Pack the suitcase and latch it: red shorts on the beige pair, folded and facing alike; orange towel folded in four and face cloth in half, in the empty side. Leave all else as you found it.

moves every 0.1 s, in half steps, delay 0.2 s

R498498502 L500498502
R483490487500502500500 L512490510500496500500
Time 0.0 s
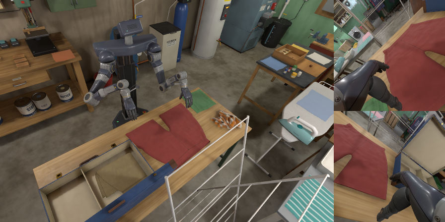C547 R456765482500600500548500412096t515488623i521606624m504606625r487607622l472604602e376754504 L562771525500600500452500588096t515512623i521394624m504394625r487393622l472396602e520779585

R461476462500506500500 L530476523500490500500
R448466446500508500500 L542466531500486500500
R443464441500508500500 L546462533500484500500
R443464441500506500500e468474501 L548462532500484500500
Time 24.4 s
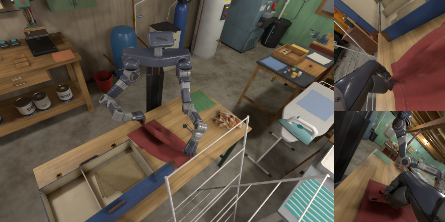C547 R474776475529594516582467546000t513535624i521549625m502550627r487548622l472549609e402763511 L562788413507599511554487583000t516456624i517440625m505445625r487448621l473447609e567761499

R481530485502502498500 L490514491
R481528485502502498500 L491516495500496500500
R481528485 L493514495502496500500
R481528485500502498500 L493514493502496500500
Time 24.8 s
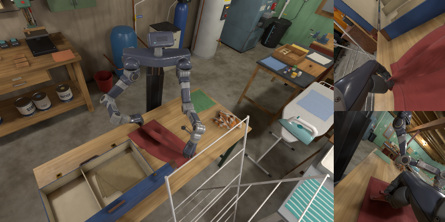C547 R470781472531594517582465545000t513535624i521548625m502550627r487548622l472549609e402765513 L560791412508599512553485584000t516456624i517440625m505445625r487448621l473447609e566761499

R481528485502502498500 L491514493
R486520490 L493510497
hold
hold
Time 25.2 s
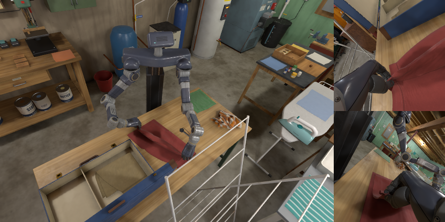C547 R466788468533593518582462544000t513535624i521548625m502551627r487548622l472549609e403766513 L558795410508599513551485585000t516456624i517440625m505445625r487448621l473447609e564760498

hold
R500498502
hold
R500498502 L502498502
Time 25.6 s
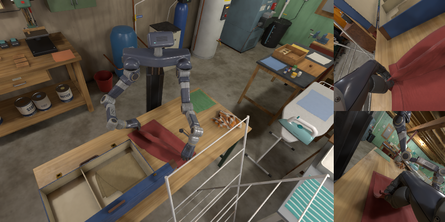C547 R465789467533593518582462544000t513535624i521548625m502551627r487548622l472549609e403766513 L557796410508599513551485585000t516456624i517440625m505445625r487448621l473447609e564760498

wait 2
R515486516498498500500e496496499 L505496505
R527474528498498502500 L507492507
R532470531 L507492507
R532470533498498502500 L505492507
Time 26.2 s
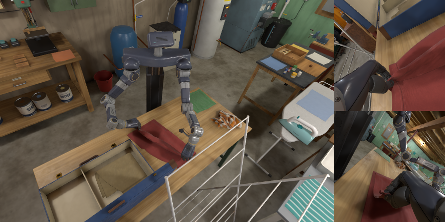C547 R467788468533593518581463544000t513535624i521548625m502551627r487548622l472549609e403766513 L558795410508599513551485585000t516456624i517440625m505445625r487448621l473447609e564760498

R532470531496498503500 L505492507
R532472531498500502500 L505490507
R532472531498500502500 L505490507
R532472531498498502500 L505492507498502500500
